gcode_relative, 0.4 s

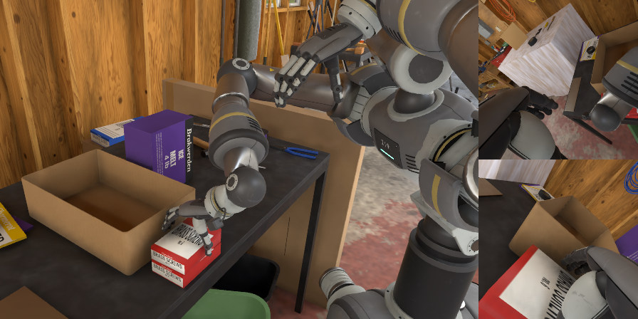R 669 -27 863, 14 -6 -99, 72 -68 14, 81, tips 13 -17 100, 17 95 101, 3 96 102, -11 97 98, -24 94 81. L 490 88 1205, 0 0 -100, -100 0 0, 81, tips 13 10 103, 18 -89 104, 3 -90 105, -11 -90 102, -24 -88 86. Camera 726 610 1366, -22 -87 -44, -97 22 6

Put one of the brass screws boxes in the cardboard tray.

T1 G91 G1 X0.6 Y-0.7 Z-9.4
